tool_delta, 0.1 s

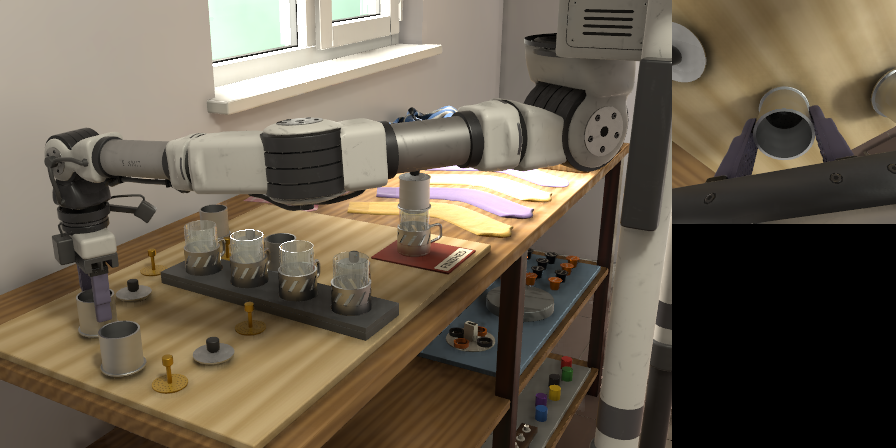R -357 482 1037, 0 100 1, 55 1 -84, 52. Base. Camera 540, -1 33 94, 100 2 0

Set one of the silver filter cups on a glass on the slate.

R501500496500500500494
